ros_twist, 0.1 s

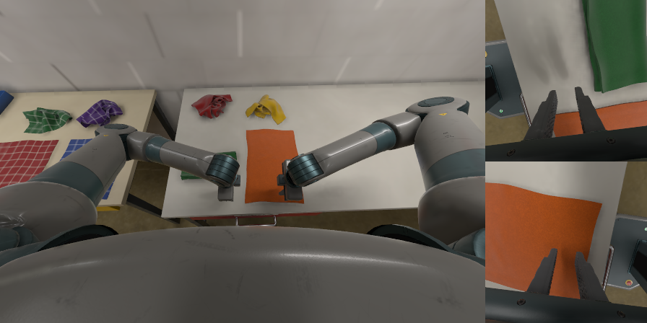R 346 -160 888, 15 1 -99, -99 1 -15, 33. L 343 54 889, 14 2 -99, 99 -1 14, 33. Base. Head 0 62. Camera 120 -1 1547, 47 0 -88, 0 -100 0

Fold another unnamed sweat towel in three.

right_twist: {linear: {x: -0.063, y: -0.138, z: -0.050}, angular: {x: 0.00, y: 0.20, z: -0.02}}
right_gripper: {position: 0.033}
left_twist: {linear: {x: -0.052, y: -0.143, z: -0.048}, angular: {x: 0.03, y: 0.30, z: -0.03}}
left_gripper: {position: 0.033}
cmd_vel: {linear: {x: 0.000, y: 0.000}, angular: {z: 0.00}}
head: {pan: 0.00, tilt: 0.00}
